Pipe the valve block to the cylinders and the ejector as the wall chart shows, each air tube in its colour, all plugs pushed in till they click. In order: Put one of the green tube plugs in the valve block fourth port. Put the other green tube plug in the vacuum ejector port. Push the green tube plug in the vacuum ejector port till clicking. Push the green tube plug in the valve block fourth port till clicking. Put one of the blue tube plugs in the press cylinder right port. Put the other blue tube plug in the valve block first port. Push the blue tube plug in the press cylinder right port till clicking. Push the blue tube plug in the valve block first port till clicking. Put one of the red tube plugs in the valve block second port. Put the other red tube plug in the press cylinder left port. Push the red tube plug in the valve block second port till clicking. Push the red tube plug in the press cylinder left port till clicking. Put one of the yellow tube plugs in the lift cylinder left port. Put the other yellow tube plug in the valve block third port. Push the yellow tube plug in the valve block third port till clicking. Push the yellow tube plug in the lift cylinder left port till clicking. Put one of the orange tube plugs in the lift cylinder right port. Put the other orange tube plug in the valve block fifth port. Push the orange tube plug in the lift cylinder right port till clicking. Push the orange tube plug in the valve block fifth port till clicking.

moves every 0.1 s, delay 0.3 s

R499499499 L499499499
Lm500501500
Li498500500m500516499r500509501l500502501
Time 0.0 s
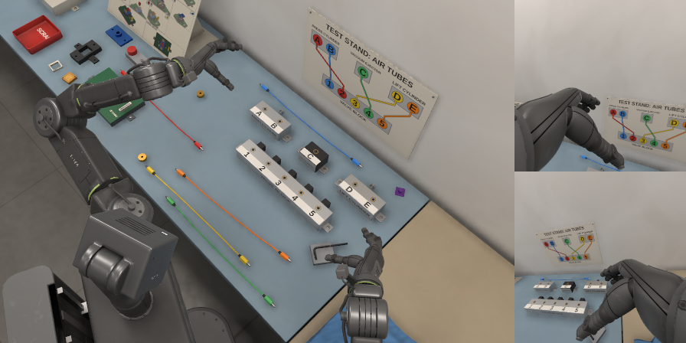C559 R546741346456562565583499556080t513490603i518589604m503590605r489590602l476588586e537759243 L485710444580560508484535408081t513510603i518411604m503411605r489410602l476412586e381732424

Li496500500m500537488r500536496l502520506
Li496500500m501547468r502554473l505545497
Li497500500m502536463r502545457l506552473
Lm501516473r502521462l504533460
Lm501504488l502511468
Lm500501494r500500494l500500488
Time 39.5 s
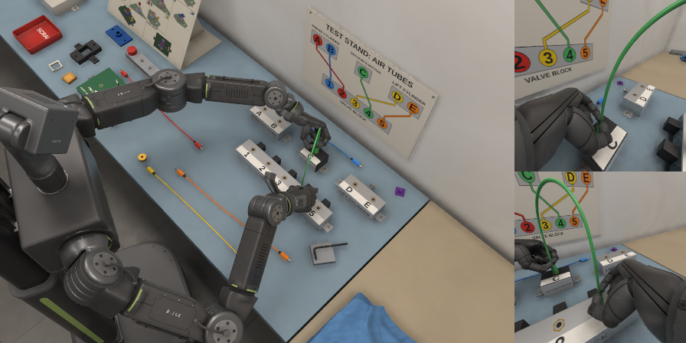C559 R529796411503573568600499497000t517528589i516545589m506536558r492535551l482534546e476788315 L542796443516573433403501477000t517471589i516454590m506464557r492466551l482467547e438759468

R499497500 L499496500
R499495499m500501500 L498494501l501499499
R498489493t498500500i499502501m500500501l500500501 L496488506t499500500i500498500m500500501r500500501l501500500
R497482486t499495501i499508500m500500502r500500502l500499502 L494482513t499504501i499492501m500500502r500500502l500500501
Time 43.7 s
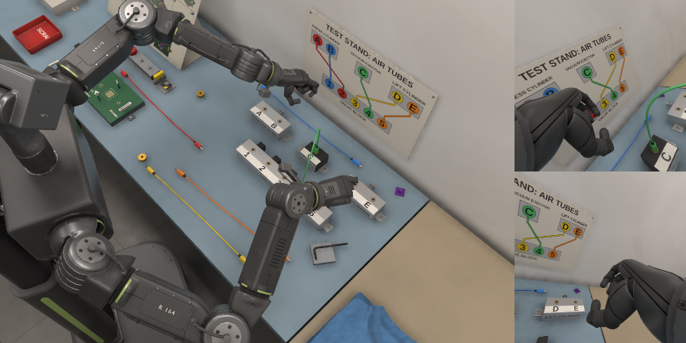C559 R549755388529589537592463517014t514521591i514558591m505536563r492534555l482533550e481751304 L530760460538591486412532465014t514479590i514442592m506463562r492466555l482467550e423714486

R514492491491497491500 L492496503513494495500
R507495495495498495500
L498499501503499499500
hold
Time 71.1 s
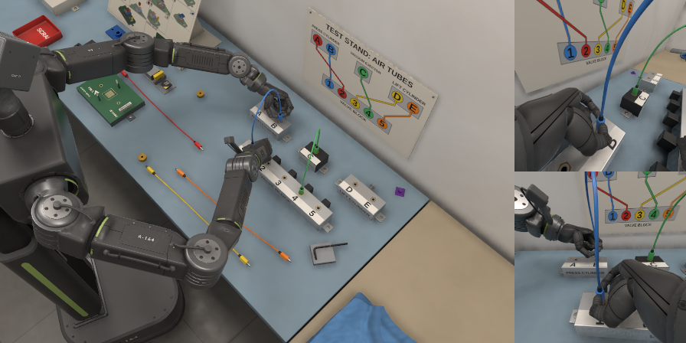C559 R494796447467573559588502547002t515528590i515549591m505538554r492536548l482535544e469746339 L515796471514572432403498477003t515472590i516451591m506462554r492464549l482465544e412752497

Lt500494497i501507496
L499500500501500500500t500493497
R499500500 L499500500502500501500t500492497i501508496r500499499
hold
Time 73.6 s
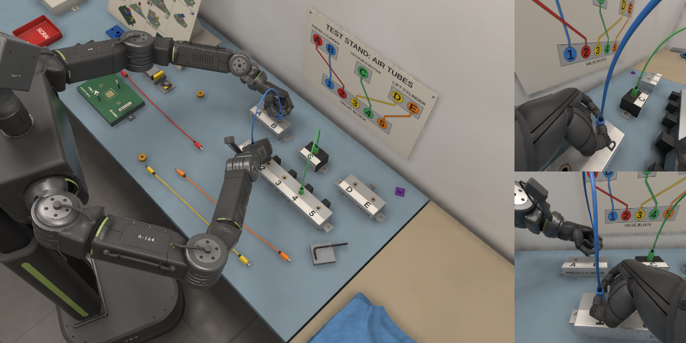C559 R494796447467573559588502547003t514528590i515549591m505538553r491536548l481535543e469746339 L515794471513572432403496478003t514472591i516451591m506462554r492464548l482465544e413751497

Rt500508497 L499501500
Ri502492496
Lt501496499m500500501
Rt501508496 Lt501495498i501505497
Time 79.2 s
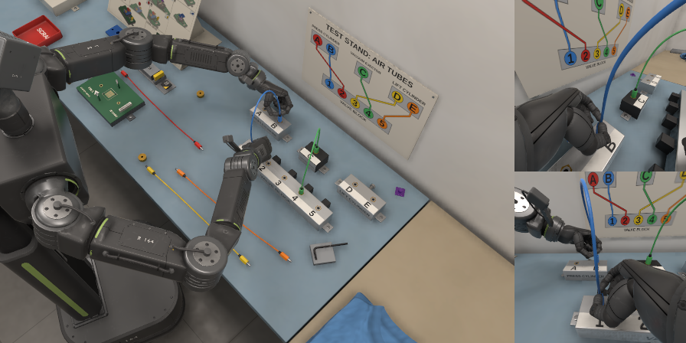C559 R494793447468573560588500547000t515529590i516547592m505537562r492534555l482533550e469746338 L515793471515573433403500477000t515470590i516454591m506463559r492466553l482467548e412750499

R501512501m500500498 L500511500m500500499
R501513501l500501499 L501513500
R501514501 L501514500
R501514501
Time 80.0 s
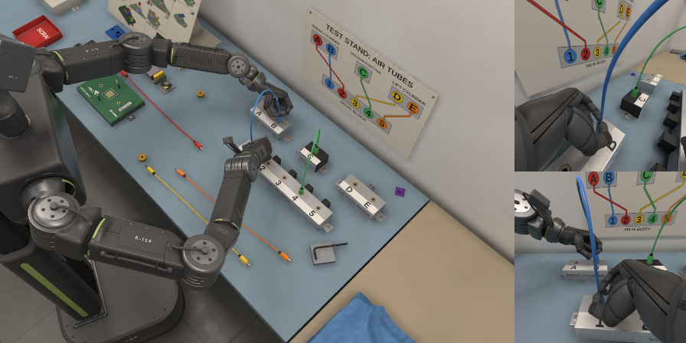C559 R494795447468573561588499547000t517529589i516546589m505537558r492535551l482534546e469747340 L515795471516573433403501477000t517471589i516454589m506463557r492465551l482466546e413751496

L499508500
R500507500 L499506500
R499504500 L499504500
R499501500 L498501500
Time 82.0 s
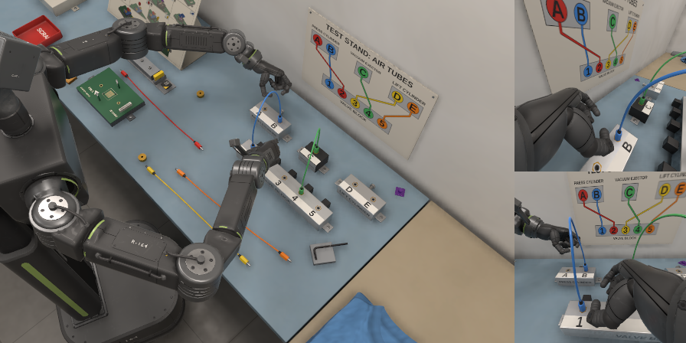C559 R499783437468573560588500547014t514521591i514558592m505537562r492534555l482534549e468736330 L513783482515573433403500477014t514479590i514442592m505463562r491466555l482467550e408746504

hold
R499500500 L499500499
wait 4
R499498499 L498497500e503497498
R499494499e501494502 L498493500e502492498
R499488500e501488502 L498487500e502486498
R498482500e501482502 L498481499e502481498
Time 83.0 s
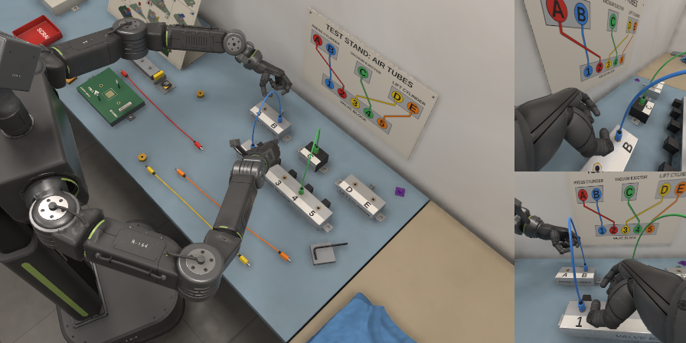C559 R499783437468573560588500547014t514521591i514558592m505537562r492534555l482533550e468736330 L513783482515573433403500477014t514479590i514442592m505463562r491466555l482467550e408746504

R498476500e501477502 L498476499e502477498
R498471500e501473501 L498471499e502473498
R499466500e501470501 L498466500e502470498
R499464500e501468501 L499464500e502469498
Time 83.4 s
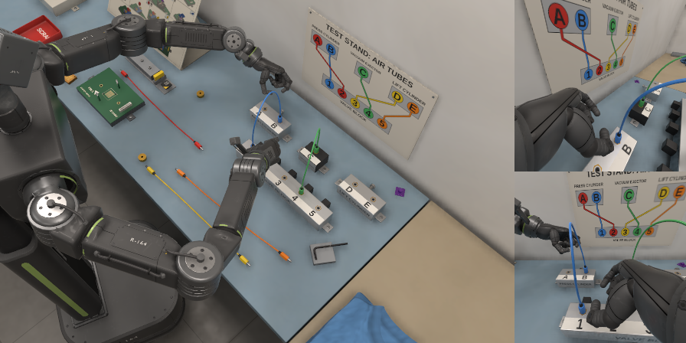C559 R499780437468573560588500547014t514521591i514558592m505537562r492534555l482533550e468733330 L513780482515573433403500477014t514479590i514442592m505463562r491466555l482467550e408742504

R499466500e501470501 L499466500e503470498
R498471500e501473502 L499471499e503473497
R498472500e501473502 L498473499e502474497
R498472500e501472502 L498472499e502473497
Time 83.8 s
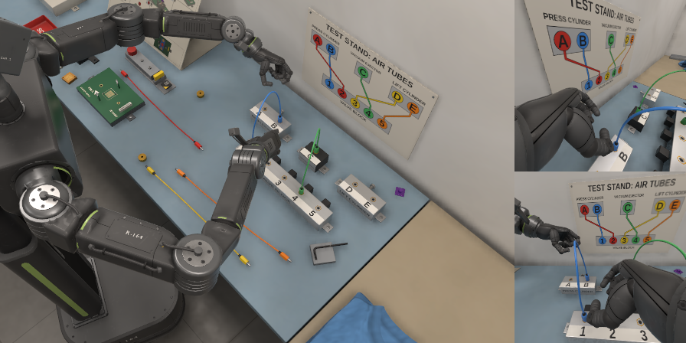C559 R499770437468573560588500547014t514521591i514558592m505537562r492534555l482533550e468724330 L513770482515573433403500477014t514479590i514442592m505463562r491466555l482467550e408732504

R499469500e501470502 L498469499e502471498
R498470500e501471502 L498470499e502471498
R498472500e501473502 L498471499e503472497
R498472499e501472502 L498471500e503472497
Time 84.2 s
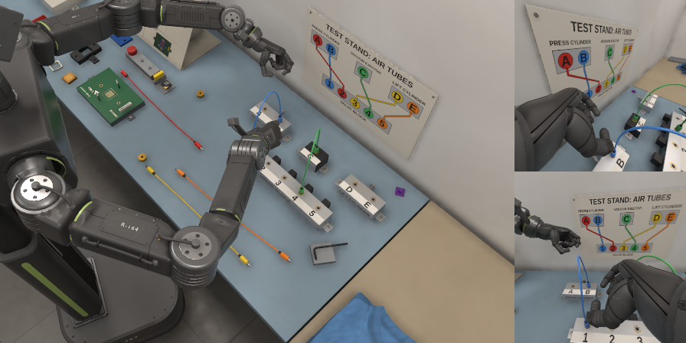C559 R499761437468573560588500547014t514521591i514558592m505537562r492534555l482533550e468714330 L513760482515573433403500477014t514479590i514442592m505463562r491466555l482467550e408723505

R499471499e501471502 L499470500e503472497
R499471499e501472502 L499471499e503473497
R499471500e501473502 L498471499e503474497
R498471500e501473502 L498471499e502473497
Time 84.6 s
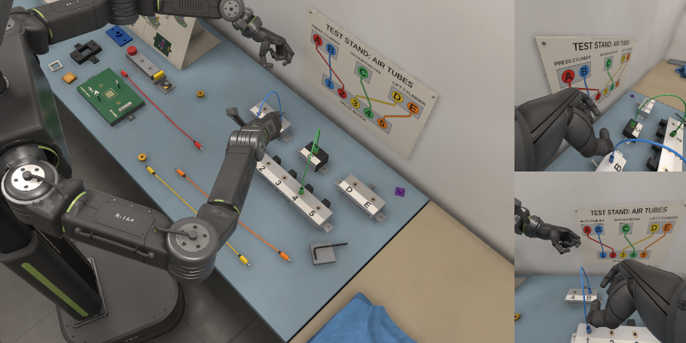C559 R499751437468573560588500547014t514521591i514558592m505537562r492534555l482533550e468705330 L513751482515573433403500477014t514479590i514442592m505463562r491466555l482467550e408713505

R498471500e501472502 L498471500e502472497
R498470500e501471502 L498470500e503471497
R498470500e501471502 L498470499e503471497
R498469500e501470502 L498469499e503470497
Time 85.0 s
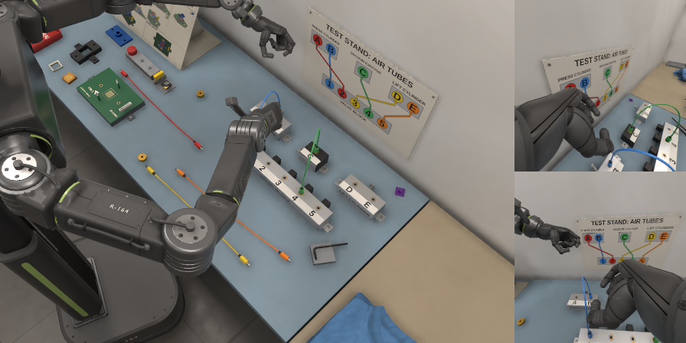C559 R499742437468573560588500547014t514521591i514558592m505537562r492534555l482533550e468696330 L513742482515573433403500477014t514479590i514442592m505463562r491466555l482467550e408704505

R498470500e501470502 L498469499e503470497
R499470500e501470502 L498469500e503471497
R499471500e501471503 L498470500e503471497
R498473500e501472503 L498473499e503473496
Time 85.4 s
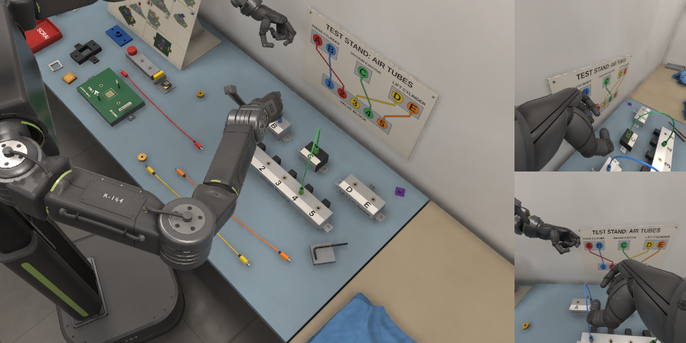C559 R499732437468573560588500547014t514521591i514558592m505537562r492534555l482533550e468686330 L513732482515573433403500477014t514479590i514442592m505463562r491466555l482467550e408695505

R498477500e501475503 L498477499e503476496
R498483500e501481503 L498483499e503482496
R498489499 L498489500
hold
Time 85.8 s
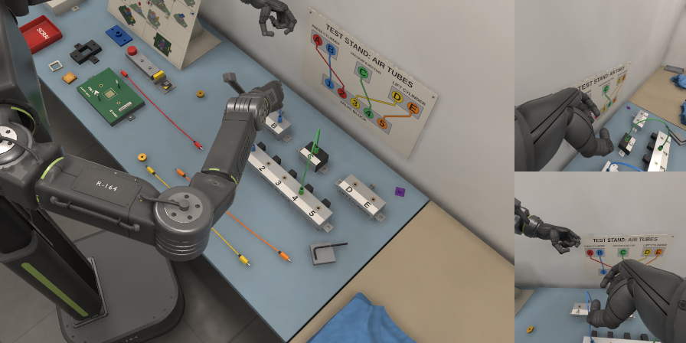C559 R499723437468573560588500547014t514521591i514558592m505537562r492534555l482533550e468676330 L513723482515573433403500477014t514479590i514442592m505463562r491466555l482467550e408685505

hold
R499498500
hold
L498498499
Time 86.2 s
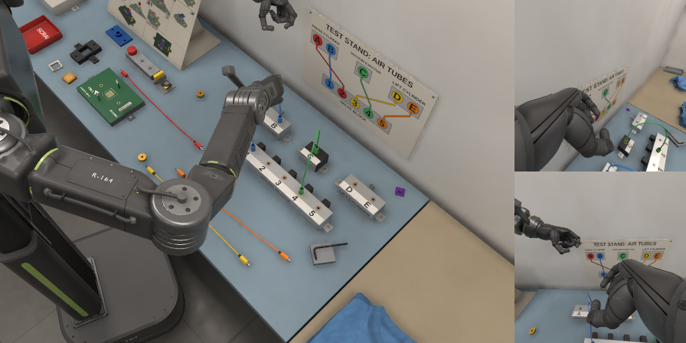C559 R499719437468573560588500547014t514521591i514558592m505537562r492534555l482533550e468672330 L513719482515573433403500477014t514479590i514442592m505463562r491466555l482467550e408680504

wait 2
B498500506
B495500518
B492500531
B488500542
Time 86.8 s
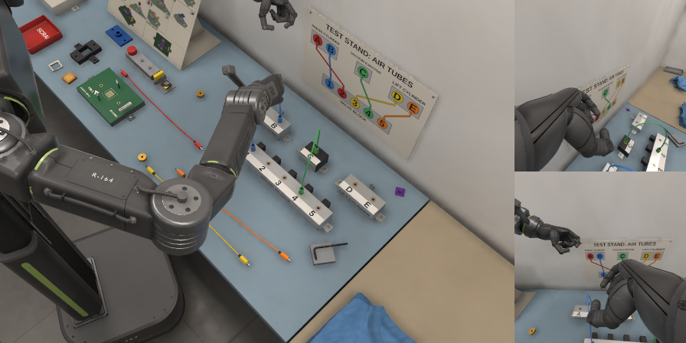C559 R499719437468573560588500547014t514521591i514558592m505537562r492534555l482533550e468671330 L512719482516573433403500477014t514479590i514442592m505463562r491466555l482467550e408680504

B485500551
B483499560
B481499568
B480499573
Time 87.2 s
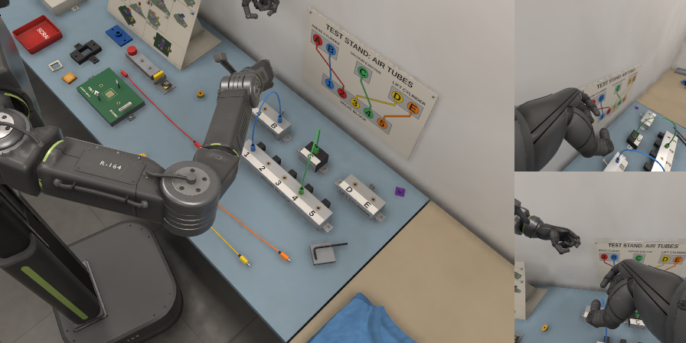C559 R491719450462573557583500556014t514521591i514558592m505537562r492534555l482533550e470671338 L499719496522573436405500467014t514479590i514442592m505463562r491466555l482467550e395680507

B479499575
B479499576
B479499576
B480499572
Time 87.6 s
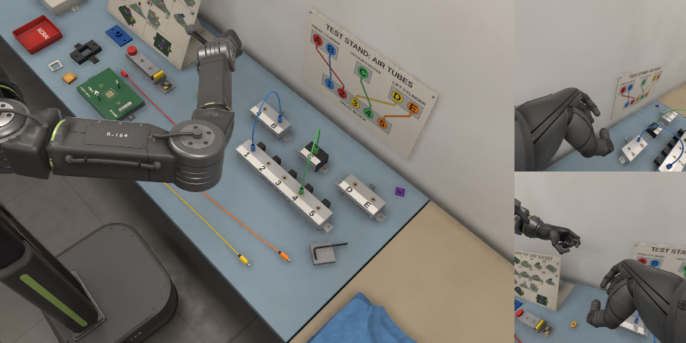C559 R469719472451573547569500572014t514521591i514558592m505537562r492534555l482533550e472671357 L468718519535573441414500448014t514479590i514442592m505463562r491466555l482467550e365680508

B481499566
B483500559
B486500550
B489500539
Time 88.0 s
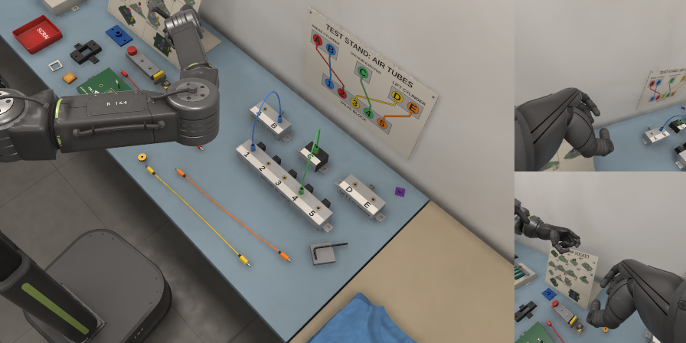C559 R441718491442573535551500586014t514521591i514558592m505537562r492534555l482533550e470671380 L429718536548573451428500431014t514479590i514442592m505463562r491466555l482467550e332680502

B492500528
B496500516
hold
hold
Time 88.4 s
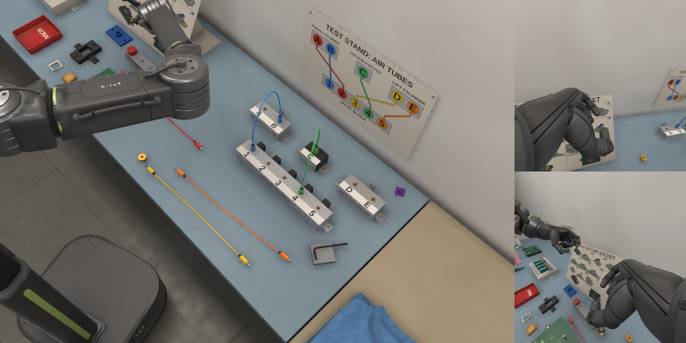C559 R422718499437573527539500592014t514521591i514558592m505537562r492534555l482533550e466671395 L404718542554573458439500421014t514479590i514442592m505463562r491466555l482467550e310680494

hold
hold
L498498498
hold
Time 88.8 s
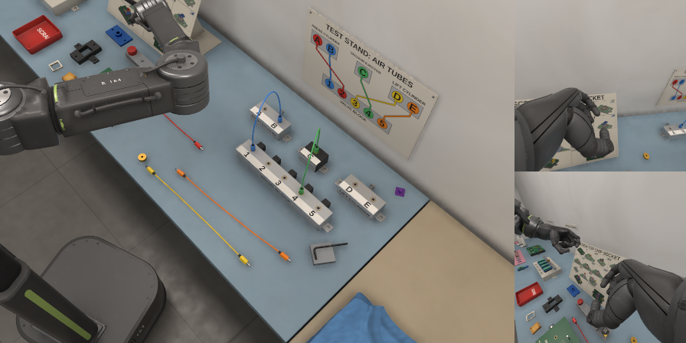C559 R420719500437573525537500593014t514521591i514558592m505537562r492534555l482533550e465671397 L401719542555573459440500420014t514479590i514442592m505463562r491466555l482467550e307680492

hold
hold
R500484498 L496509496504500502500
R501468497500501500500 L491519493509500504500
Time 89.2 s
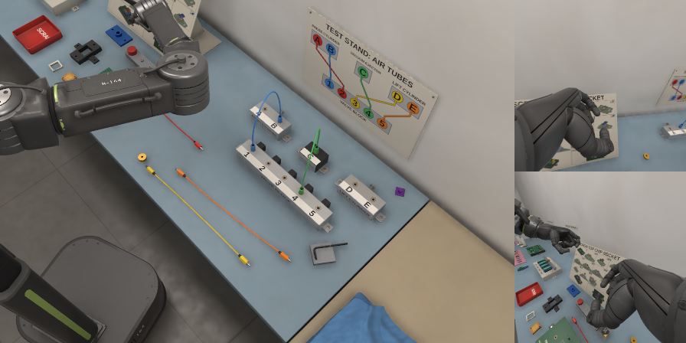C559 R420718499437573526537500593014t514521591i514558592m505537562r492534555l482533550e465671397 L401718542555573459440500420014t514479590i514442592m505463562r491466555l482467550e307680492

R503456494498502498500 L487529490514499505500
R504456493496503495500 L484534488517499506500
R505480492492505490500 L483538487519499507500
R507509493489506486500 L482541487520500507500
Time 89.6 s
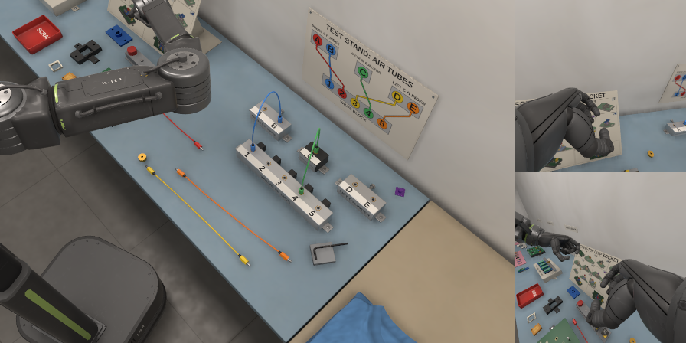C559 R421713499437573526538500593014t514521591i514558592m505537562r492534555l482533550e465670396 L400722542553577463440503420014t514479590i514442592m505463562r491466555l482467550e305681492

R508533494487507483500 L482542487520500507500
R509545494486508482500 L483543485519501507500
R508549494486508481500 L484542485520501507500
R507550493486508481500e488506526 L484542485520500507500
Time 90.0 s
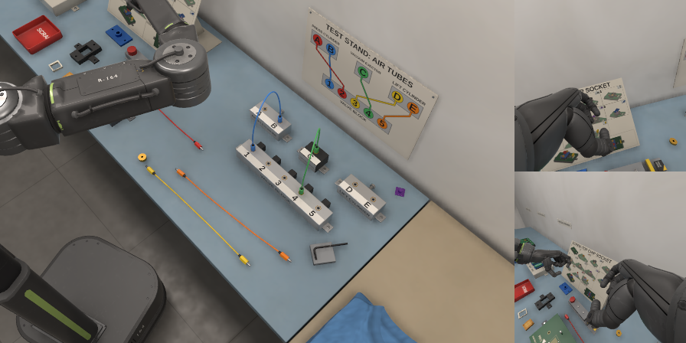C559 R423708497447582522543504590014t514521591i514558592m505537562r492534555l482533550e466664396 L394735539547587481440515421014t514479590i514442592m505463562r491466555l482467550e298682492

R507551493486508481500 L483541486521499508500
R508550494486508481500 L482542487521499508500
R508551494485508481500 L482542488521499508500
R508551495485508481500 L483543488521499507500
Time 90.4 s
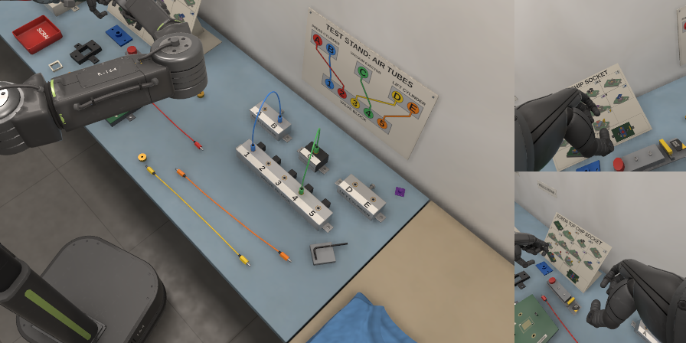C559 R426725495466593512552508585014t514521591i514558592m505537562r492534555l482533550e463666402 L389750535539592500438526426014t514479590i514442592m505463562r491466555l482467550e293691489

R508552494485508481500 L483543488521499507500e498542468
R508551494486508481500 L483544486520499508500e500540465
R508552494486508481500 L485543482520500509500e504539463
R508552494486508481500 L487543478519499510500e507538461
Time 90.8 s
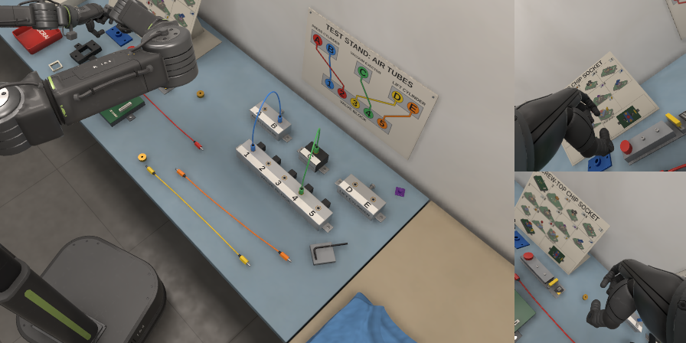C559 R430742493487599498561510578014t514521591i514558592m505537562r492534555l482533550e458669412 L383764532531593522436537433014t514479590i514442592m505463562r491466555l482467550e289706480

R509552494486508481500 L492542470518499512500
R509553494486508482500 L499539462515498514500
R510554491486508482500 L507532454511498516500
R511554487486507482500 L514524448506497517500
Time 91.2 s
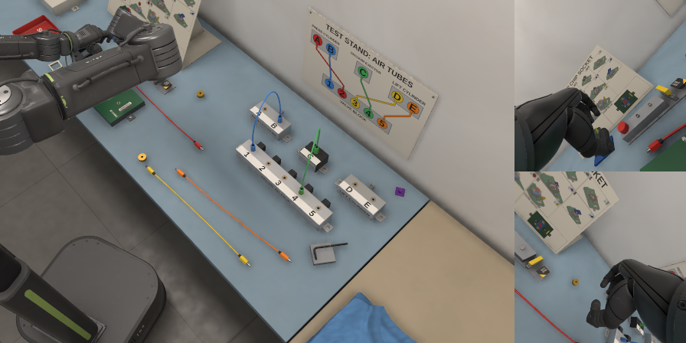C559 R434760491507598482570508571014t514521591i514558592m505537562r492534555l482533550e448677422 L378778527521588541432544441014t514479590i514442592m505463562r491466555l482467550e289719468

R514553477487507483500 L519516444502497517500
R518550466489506485500 L522510444498496517500
R521542454492504489500 L522509447497496517500
R524534446495503492500 L521509454496495518500e537506486
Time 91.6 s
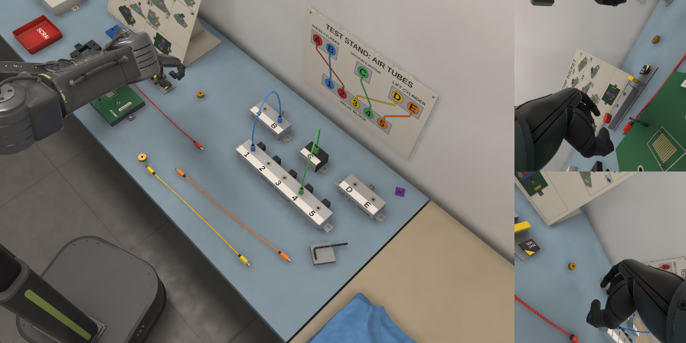C559 R438777488524591465577505563014t514521591i514558592m505537562r492534555l482533550e433689430 L380789513505585552427538444014t514479590i514442592m505463562r491466555l482467550e294727458

R525527440 L517512465495495519500
R525522439 L512513477495495520500
R523517443499500500500 L507513488495495519500
R518513452 L504512494496496516500
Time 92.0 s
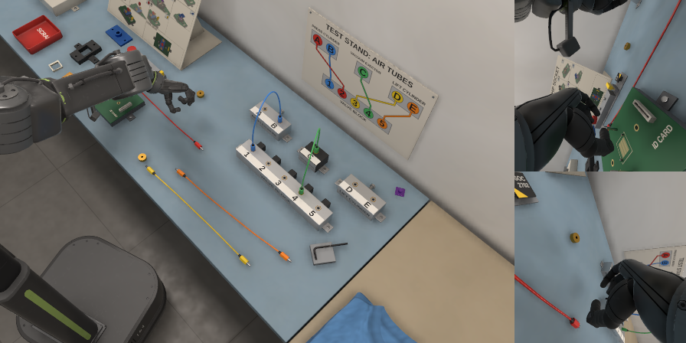C559 R445791473533583456581500559014t514521591i514558592m505537562r492534555l482533550e427700428 L386792497486586549424522439014t514479590i514442592m505463562r491466555l482467550e303731452

R511508468 L501508497497497511500
R505504482
hold
hold
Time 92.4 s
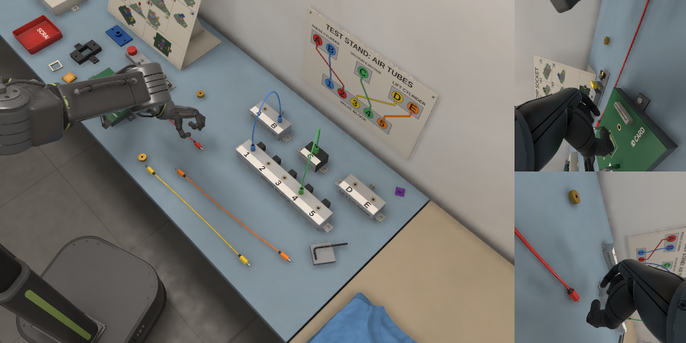C559 R453797456533583455581500559014t514521591i514558592m505537562r492534555l482533550e438700419 L389797493466584543424503435014t514479590i514442592m505463562r491466555l482467550e315730449

hold
hold
hold
hold
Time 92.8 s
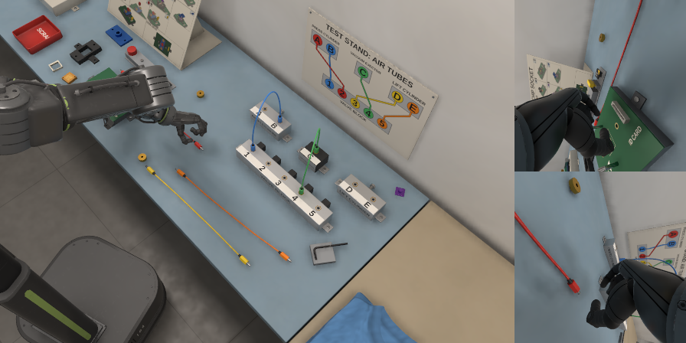C559 R453797453533583455581500559014t514521591i514558592m505537562r492534555l482533550e440700417 L388797492463583542425500434014t514479590i514442592m505463562r491466555l482467550e318730449

R499498500 L500500501
hold
hold
R500499500 L499499500
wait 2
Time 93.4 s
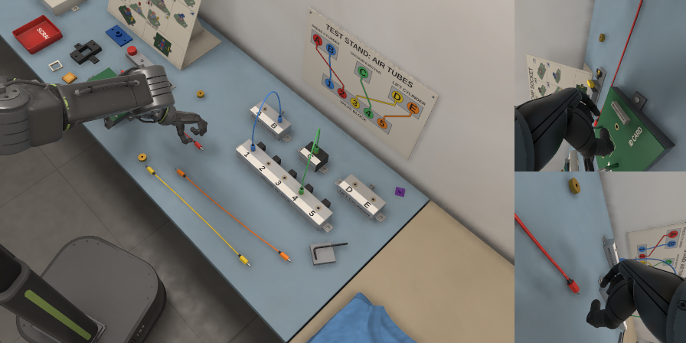C559 R453797453533583455581500559014t514521591i514558592m505537562r492534555l482533550e440700417 L389797493463583542425500434014t514479590i514442592m505463562r491466555l482467550e318730449

hold
R498510502500497500500
R497520504500493500500
R496527505500491500500
R496526504500492500500
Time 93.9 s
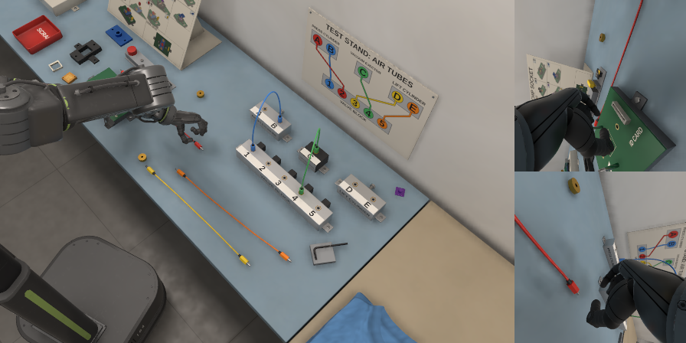C559 R454797453533583455581500559014t514521591i514558592m505537562r492534555l482533550e440700417 L389797493463583542425500434014t514479590i514442592m505463562r491466555l482467550e318730449

R497522503501494500500
R498517502
R498514500501498500500
R499511500
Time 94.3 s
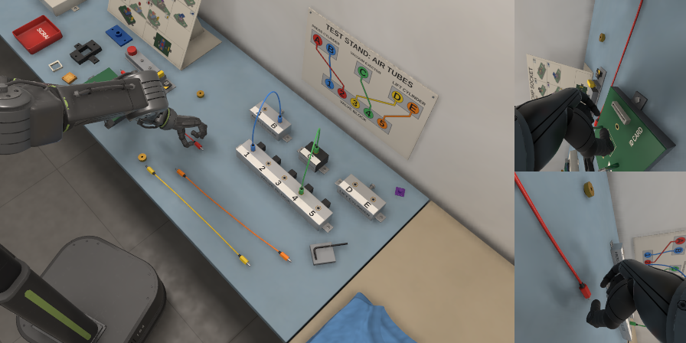C559 R453805455536583457576501565014t514521591i514558592m505537562r492534555l482533550e435705418 L389797493463583542425500434014t514479590i514442592m505463562r491466555l482467550e318730449

R499508499
hold
hold
Rt501503500i501497500
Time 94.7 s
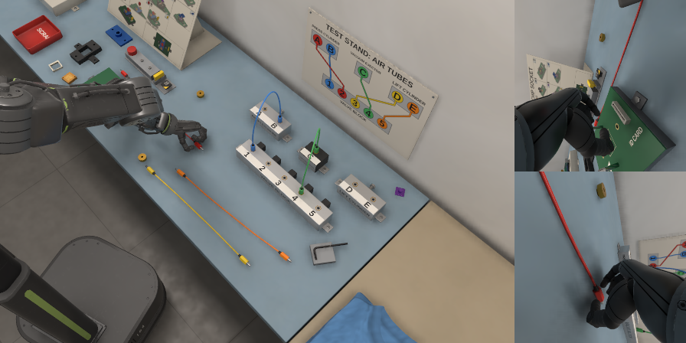C559 R453810456537583459574500567014t514521591i514558592m505537562r492534555l482533550e430710417 L389797493463583542425500434014t514479590i514442592m505463562r491466555l482467550e318730449

Rt501505500i501495500
hold
hold
Ri501496501
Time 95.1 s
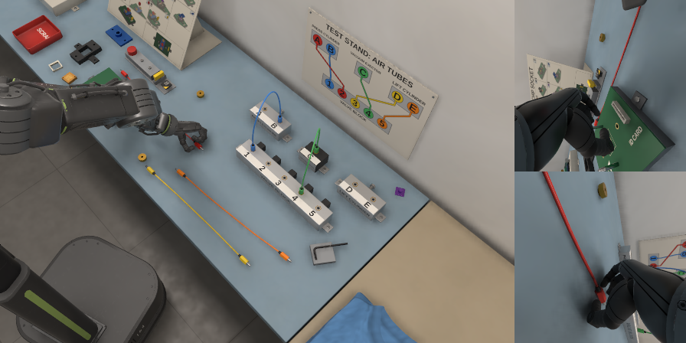C559 R453811456538583459574500567014t514521590i514558591m505537562r492534555l482533550e430710417 L388797493463583542425500434014t514479590i514442592m505463562r491466555l482467550e318730449

Ri501496501
Rt501502501
Ri500496500
Rt500503500i500496500
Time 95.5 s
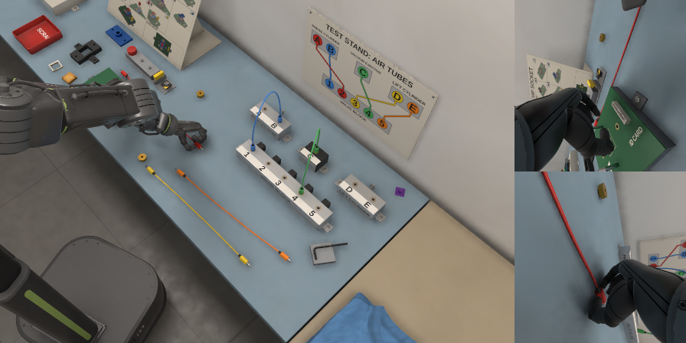C559 R453811456538583459574500567007t514526590i515554591m505537562r492534555l482533550e430710417 L389797493463583542425500434014t514479590i514442592m505463562r491466555l482467550e319730449

R499502498i500496501
Rt501498500i500500501
Rt501501499i500497499m500500499r500500499l500500499
Rt502505497i501495497m500500497r500500497l501500498
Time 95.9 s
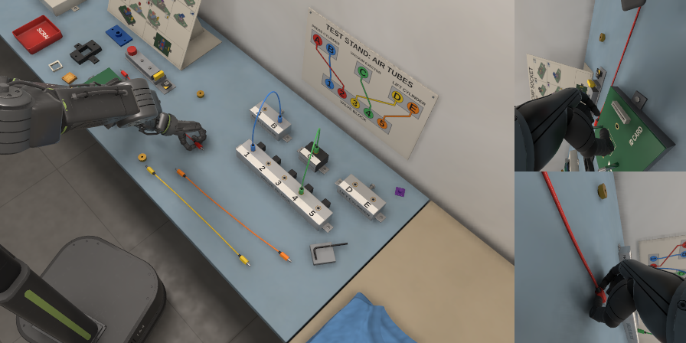C559 R453811456538583459574500568004t514527590i515551591m505537562r492534555l482533550e430710417 L388797493463583542425500434014t514479590i514442592m505463562r491466555l482467550e318730449

Rt501507497i501493497
Ri501494498m500500497l501500498
Rt501507498m500500497r500500498l501500498
Ri501494498r500500498
Rt502507498i501493498m500500497r500500498l500500498
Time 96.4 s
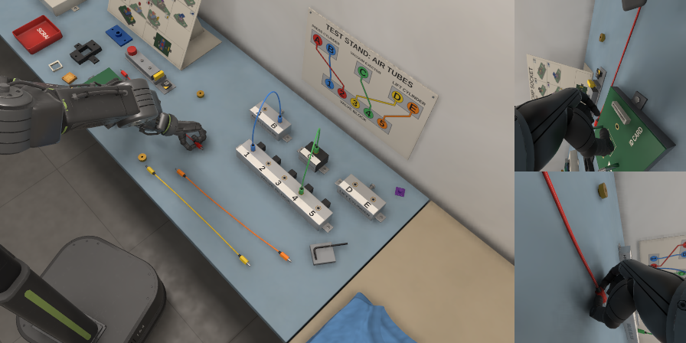C559 R453811456538583459574500567003t514528589i515550590m506537560r492534553l482533549e429711417 L389797493463583542425500434014t514479590i514442592m505463562r491466555l482467550e318730449

hold
Rm500500497r500500498l500500498
hold
B501499496
Rt502507497m500501498r500501498l500501499 B503495484
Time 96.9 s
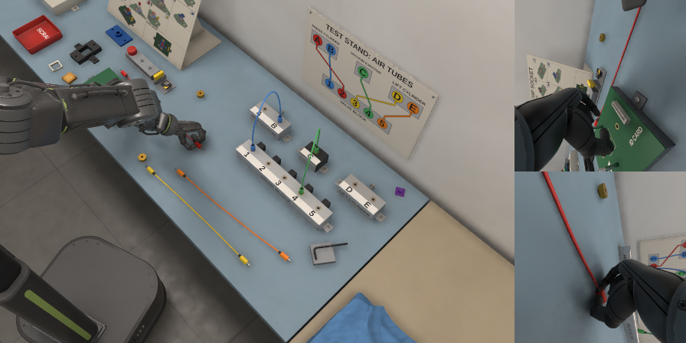C559 R453811456538583459574500568002t514528590i515550590m506537556r492534550l482533546e429711417 L389797493463583542425500434014t514479590i514442592m505463562r491466555l482467550e318730449

B505489467
B508483452
R504501496500500500500 B510479441
Rr499501499l500501499 B511477435
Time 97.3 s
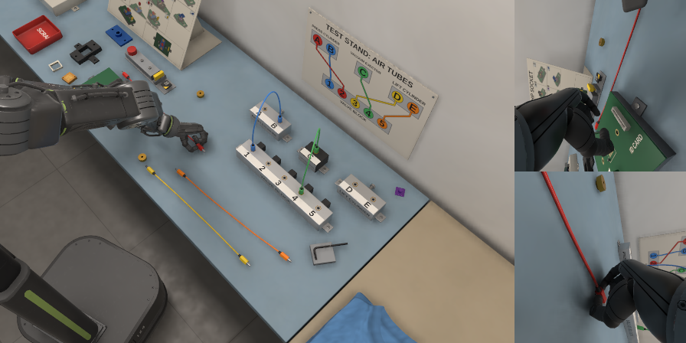C559 R456811453537583458576500565002t515528590i515549590m506537553r492534548l482533544e431711416 L393797492465583543423500436014t514479590i514442592m505463562r491466555l482467550e321730450

B511476434
R499501497 B510478438
B508481446
B506486459
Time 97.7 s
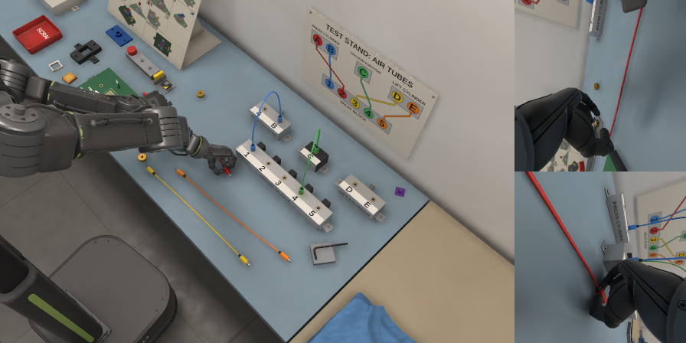C559 R478811429528583452586500550002t515528589i515549590m506538552r492535547l482534544e445710399 L424797479473583549413500451014t514479590i514442592m505463562r491466555l482467550e343730451

B504492475
B502497490
hold
hold
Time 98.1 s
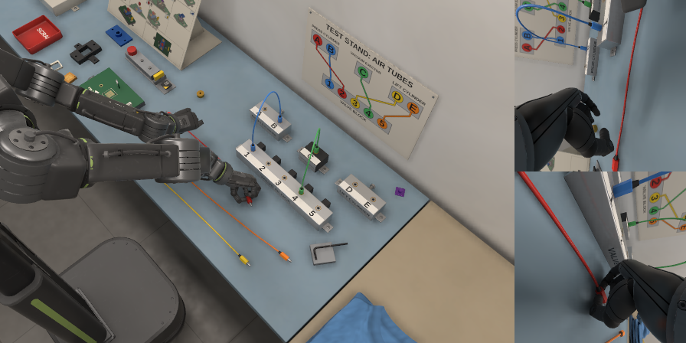C559 R493811407521583449593500537002t515529589i515549590m506538552r491535547l482535543e457710380 L446797464480583553406500465014t514479590i514442592m505463562r491466555l482467550e363730448

hold
hold
R497499504500497500500 L491499509500496500500
R493498509500493500500 L482500520500491500500
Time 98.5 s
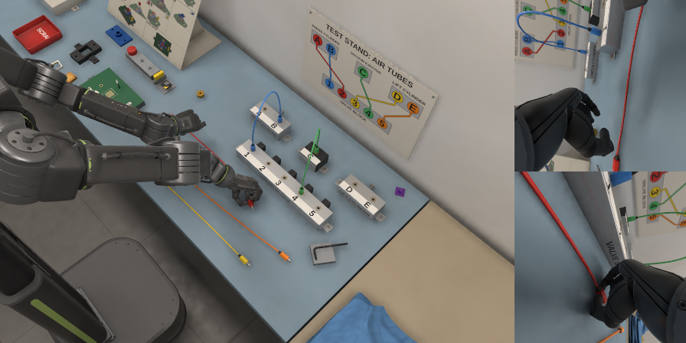C559 R493811406521583448593500536002t514529589i515549590m506538552r491535547l482535543e457711378 L446797464481583552406500465014t514479590i514442592m505463562r491466555l482467550e365730448

R489497516500489500500 L471500532500486500500
R486496519500487500500i501492497r500501500e499501501 L464500539500482500500
R485496521500486500500t500505498i501495498e499501501 L459499543500480500500
R485496521500485500500t499503499i500497499 L457499544500480500500
